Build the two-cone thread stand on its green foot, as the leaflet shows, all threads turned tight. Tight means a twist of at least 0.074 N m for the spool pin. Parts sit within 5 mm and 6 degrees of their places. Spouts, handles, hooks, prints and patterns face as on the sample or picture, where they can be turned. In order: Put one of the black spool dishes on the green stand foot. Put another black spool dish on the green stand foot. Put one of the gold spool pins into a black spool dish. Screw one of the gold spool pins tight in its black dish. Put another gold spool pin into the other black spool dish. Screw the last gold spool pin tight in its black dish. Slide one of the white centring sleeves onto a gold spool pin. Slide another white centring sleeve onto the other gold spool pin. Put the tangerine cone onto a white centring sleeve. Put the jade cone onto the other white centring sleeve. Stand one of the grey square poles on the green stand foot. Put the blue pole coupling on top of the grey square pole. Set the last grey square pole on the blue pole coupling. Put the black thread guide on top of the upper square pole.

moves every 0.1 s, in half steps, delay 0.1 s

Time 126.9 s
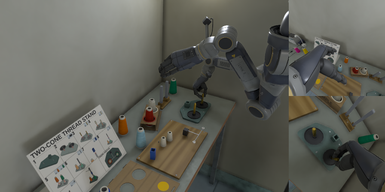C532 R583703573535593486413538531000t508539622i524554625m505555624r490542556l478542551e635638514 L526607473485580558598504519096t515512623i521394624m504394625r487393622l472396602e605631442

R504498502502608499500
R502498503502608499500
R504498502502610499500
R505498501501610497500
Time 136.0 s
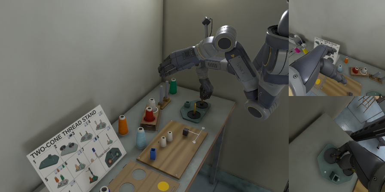C532 R581703574468593519578538451000t508548620i523546622m505556623r490543556l478542551e618633513 L526607474485580558598504519096t515512623i521394624m504394625r487393622l472396602e605631442

hold
hold
R514498485501506497500i497491495m499480491
R514496485t511519490i499498498m500487494r500500502l500499501
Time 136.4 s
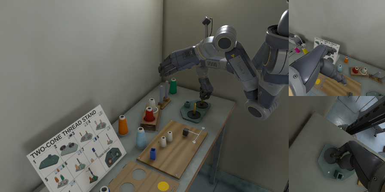C532 R582703574470592524569538439000t507548620i522545622m505556624r490543556l478542551e617632513 L526607474485580558598504519096t515512623i521394624m504394625r487393622l472396602e605631442

Rt508494501i501512502m501503500r500498506l501497503
R514492485t506475504i501526504m501516502r500498505l501498505
R513472483t506471504i502525504m501518502r500498507l501498507
R515452482501502497500i501526503m501518502
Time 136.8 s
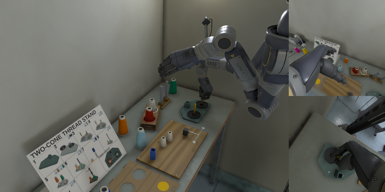C532 R581702574471592525568538438000t512541622i524551622m505561623r490541561l478540554e617632513 L526607474485580558598504519096t515512623i521394624m504394625r487393622l472396602e605631442

R516440479t501491500i500525500m502513500r500500504
R505440493t500498500i498509500m500502500l500500501
R499466498i499499500m500497500
hold
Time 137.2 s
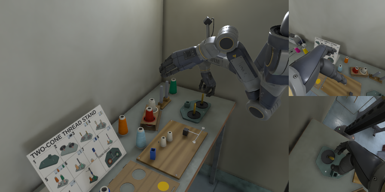C532 R584691571472593525568538438045t515519624i524580625m507579625r490540566l479539559e618633510 L527606472485580559598504519096t515512623i521394624m504394625r487393622l472396602e605631442

Ri500496500m500498500
hold
R503496498500498500500
R504486500500482500500
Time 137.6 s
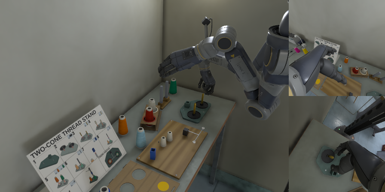C532 R583690572472593525568537437041t515519624i524575625m506575625r490540566l478539559e617633511 L526607474485580558598504519096t515512623i521394624m504394625r487393622l472396602e605631442

R503476505502466499500
R501462513504450495500
R498450517507438492500
R498444520512434489500
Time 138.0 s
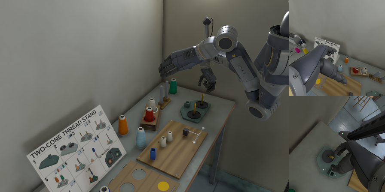C532 R583685574468593519582537456040t515519624i524574625m506575625r490540566l478539559e618633511 L526607473485580558598504519096t515512623i521394624m504394625r487393622l472396602e605631442

R499444519518436487500
R500446516526438485500
R499450514535442485500
R499452514541446488500
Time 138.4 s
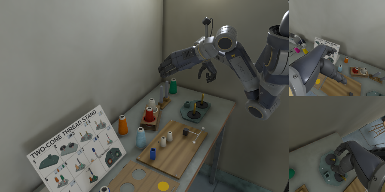C532 R583673578469594516595530504040t515519624i524574625m506575625r490540566l478539559e621635511 L526607473485580558598504519096t515512623i521394624m504394625r487393622l472396602e605631442

R501456513545450490500
R503460512549454497500
R502464511550456503500
R505470509548460507500
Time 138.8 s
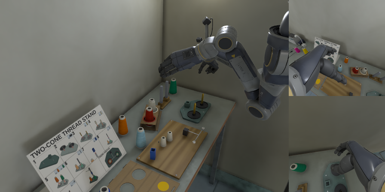C532 R583664582467588534587514548040t515519624i524574625m506575625r490540566l478539559e633640503 L526607473485580558598504519096t515512623i521394624m504394625r487393622l472396602e605631442

R504476507541464511500
R504486502528470512500
R503494501516478507500
R503498501507488505500
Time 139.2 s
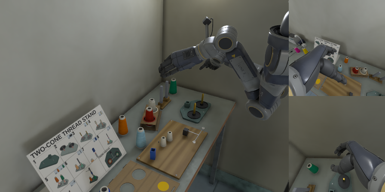C532 R583658584450573546569501572040t515519624i524574625m506575625r490540566l478539559e648642493 L526607473485580558598504519096t515512623i521394624m504394625r487393622l472396602e605631442

R500500500
hold
hold
hold
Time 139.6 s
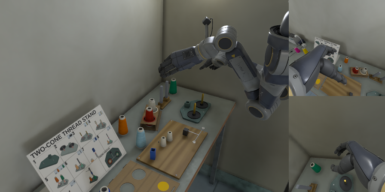C532 R582658585446571546565500576040t515519624i524574625m506575625r490540566l478539559e650642491 L526607473485580558598504519096t515512623i521394624m504394625r487393622l472396602e605631442

R502506496e499510503 L502508496e499508503
R501522497e499524503 L502522496e499524503
R502538499e498538501 L501536497e500538500
R502546499e498542501 L500548500e499546491
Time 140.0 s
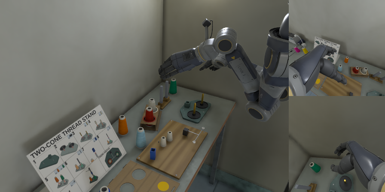C532 R583660585446571546565501576040t515519624i524574625m506575625r490540566l478539559e650645491 L526609473485580558598504519096t515512623i521394624m504394625r487393622l472396602e605633442

R501552497e500542500 L502554499e502552483
R501546497e498542501 L502546496e500546493
R501540497e498542501 L502540496e499540503
R502536499e498542501 L501538497e499540505
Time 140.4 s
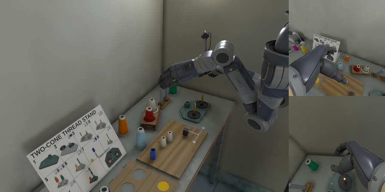C532 R582672585446571546565501576040t515519624i524574625m506575625r490540566l478539559e651656491 L526621473485580559598504519096t515512623i521394624m504394625r487393622l472396602e605646440

R502538499e498542501 L501540497e499540503
R501540497e498542501 L501540497e499540503
R501534497e498542504 L501534497e499536510
R501518497e496534505 L501520497e498524520
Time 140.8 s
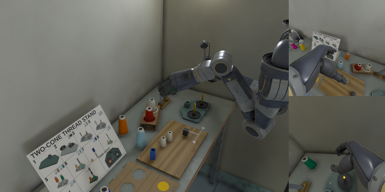C532 R583680585446571546565501576040t515519624i524574625m506575625r490540566l478539559e651663491 L526629473485580559598504519096t515512623i521394624m504394625r487393622l472396602e605653440

R502504499
hold
hold
hold
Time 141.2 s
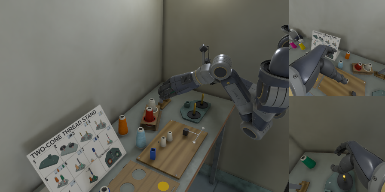C532 R582683585446571546565501576040t515519624i524574625m506575625r490540566l478539559e650668491 L526632473485580559598504519096t515512623i521394624m504394625r487393622l472396602e604656443

hold
R491486480499494498500t500494500i500506500m500506500
R480474461498486497500
R465476439498476497500
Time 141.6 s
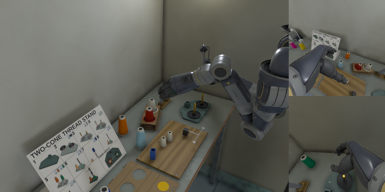C532 R582682583446571545564500577043t515518624i524576625m506576625r490540566l478539559e651667491 L526632473485580558598504519096t515512623i521394624m504394625r487393622l472396602e605656442

R455488422498470497500
R450496413498466497500
R450502413498466497500
R451508415497466495500
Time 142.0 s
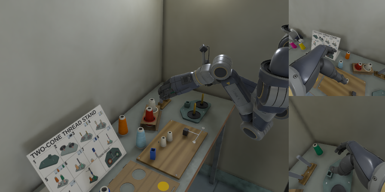C532 R572679568440573532547500588052t515514624i524580625m506581625r490540566l478539559e655667489 L526632473485580558598504519096t515512623i521394624m504394625r487393622l472396602e605656442

R451510415499464494500
R449512416500464496500
R448514414500466496500
R450516413499466494500
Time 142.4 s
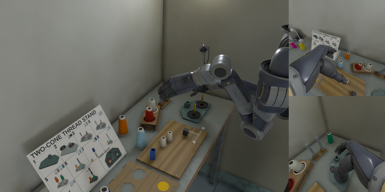C532 R561681549437576515522500598052t515514624i524580625m506581625r490540566l478539559e658667488 L526632473485580558598504519096t515512623i521394624m504394625r487393622l472396602e605656442

R451518415499466494500
R450520418500466496500
R449522416500466496500
R449522416500468496500
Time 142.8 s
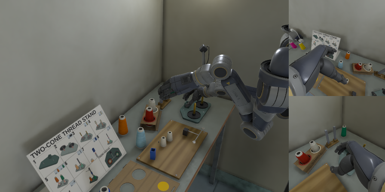C532 R550686530439579498497500600052t515514624i524580625m506581625r490540566l478539559e657667490 L526632473485580558598504519096t515512623i521394624m504394625r487393622l472396602e605656442

R450524418500468496500
R450528418502466496500
R453532419502468496500
R458534427501472497500
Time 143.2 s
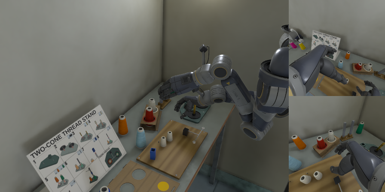C532 R538691511444581484472499596052t515514624i524580625m506581625r490540566l478539559e652667493 L526632473485580558598504519096t515512623i521394624m504394625r487393622l472396602e605656442

R465536439501476497500
R476534458501482497500
R486528476501490497500
R497516490500496500500
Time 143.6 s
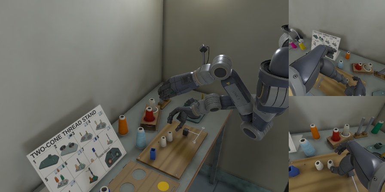C532 R530699498450583475455499589052t515514624i524580625m506581625r490540566l478539559e646667496 L526632473485580558598504519096t515512623i521394624m504394625r487393622l472396602e605656442

hold
hold
hold
hold
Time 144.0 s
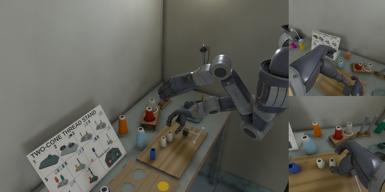C532 R530701497450583474454499589052t515514624i524580625m506581625r490540566l478539559e646667496 L526632473485580558598504519096t515512623i521394624m504394625r487393622l472396602e605656442

hold
R495508496t500507500i500495500m500495500
R488520491
R485530490i500495500m500495500
R489534493t500504500i500495500m500495500
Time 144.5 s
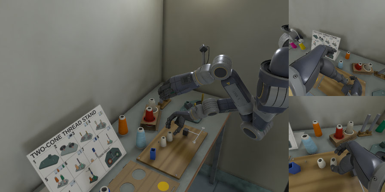C532 R528706496450583475454499589041t515520624i524575625m506576625r490540566l478539559e644667496 L526632473485580558598504519096t515512623i521394624m504394625r487393622l472396602e605656442

R495528496t500504500m500495500
R499518498i500496500m500495500
R502510499t500504500i500496500m500495500
Rt500504500i500496500m500495500
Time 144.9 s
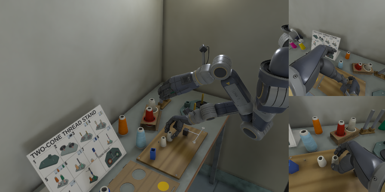C532 R527710495450583475454499589032t515523624i524571625m506570625r490540566l478539559e643667497 L526632473485580558598504519096t515512623i521394624m504394625r487393622l472396602e605656442

Rt500504500i500496500m500495500
Rt500504500i500496500m500495500
Rt500505500i500496500m500495500
Rt500500499i500496500m500500499
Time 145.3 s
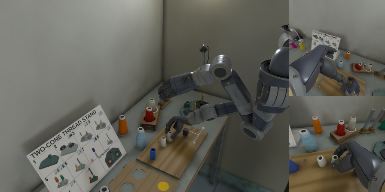C532 R527710495450583475454499589023t515527625i524565625m506565626r490540566l478539559e643667497 L526632473485580558598504519096t515512623i521394624m504394625r487393622l472396602e605656442

Rt500499499i500496500m500500499
R502498499t500502499i500501500m500498499
R502486499t501509498i500499499m500495499r500500499
R502476499t501514498i499497499m500494499r500500497l501500497
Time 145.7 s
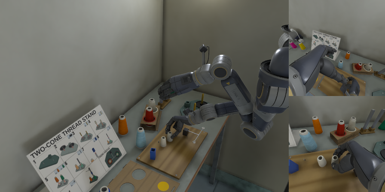C532 R527710495450583475454499589022t515527624i524564625m506564625r490540566l478539559e643667496 L526632473485580558598504519096t515512623i521394624m504394625r487393622l472396602e605656442

R502470499t501512498i499495499
R502472499m499494498r500500497
R500482500i499494498m499493497r500500497l501501497
hold
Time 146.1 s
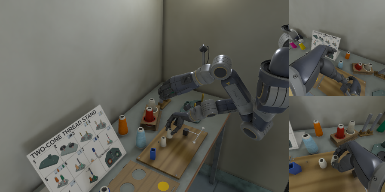C532 R527705495450583475454499589020t516529624i524564625m506564626r490540563l479539556e643667496 L526632473485580558598504519096t515512623i521394624m504394625r487393622l472396602e605656442

Rr500500497l500501498
Rt500511497r500501497l500500498
R503494501t500512497l500500498
R511478512500506500500r500501497l500501498
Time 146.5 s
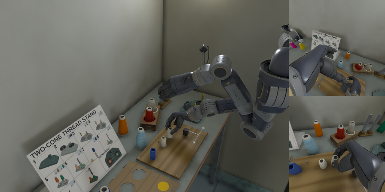C532 R527704495450583474454499589020t515529625i523563625m506563625r490541559l479540553e643667497 L526632473485580558598504519096t515512623i521394624m504394625r487393622l472396602e605656442

R524462525500516500500
R539456547502526499500t501513496m500493497r500501498
R552456562502532499500i499494498l500501499
R556460569502536499500t501514496m500492497r499501499
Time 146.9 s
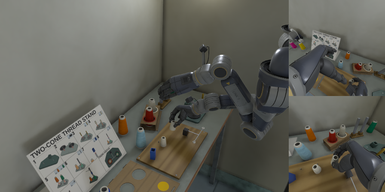C532 R533696504448583482467499594019t515529624i523563625m506563625r490542556l478541551e646667496 L526632473485580559598504519096t515512623i521394624m504394625r487393622l472396602e605656442

R556466569503538498500r499501499
R554470570503538498500
R554474570501538497500
R554476570501538497500
